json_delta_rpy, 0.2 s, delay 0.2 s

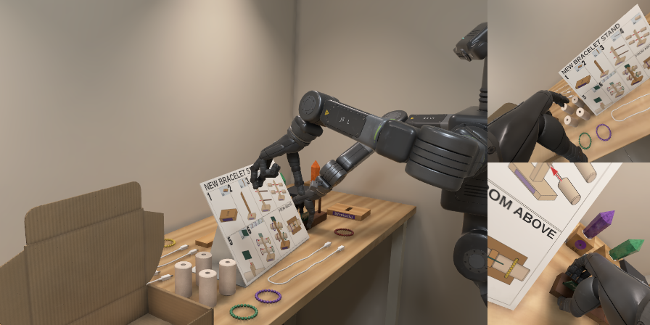R 561 -74 25, 0 0 -100, 100 -5 0, 37, tips 15 19 125, 21 71 125, 4 72 126, -12 71 122, -28 68 109. L 382 424 296, 0 0 -100, -100 0 0, 96, tips 15 12 123, 23 -105 124, 6 -106 125, -10 -40 66, -21 -39 59. Base. Camera -165 1416 604, 53 -82 -22, -84 -55 1

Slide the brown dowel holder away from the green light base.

{"right": {"position": {"x": -0.1, "y": 0.1, "z": 0.0}, "grip": 0.42, "thumb": {"thumb_x": 0.0, "thumb_y": -2.5, "thumb_z": 0.5}, "index": {"index_x": 0.0, "index_y": 1.2, "index_z": 0.1}, "middle": {"middle_x": 0.0, "middle_y": 1.1, "middle_z": 0.1}, "ring": {"ring_x": 0.0, "ring_y": 2.7, "ring_z": 0.1}, "little": {"little_x": -0.1, "little_y": 2.7, "little_z": 0.0}}, "left": {"position": {"x": 9.4, "y": -43.3, "z": -10.1}, "rotation": {"roll": 0.0, "pitch": 0.0, "yaw": -0.4}, "grip": 0.72, "thumb": {"thumb_x": 0.1, "thumb_y": -7.0, "thumb_z": 0.1}, "index": {"index_x": 0.0, "index_y": 7.1, "index_z": 0.0}, "middle": {"middle_x": 0.0, "middle_y": 7.4, "middle_z": 0.0}}}
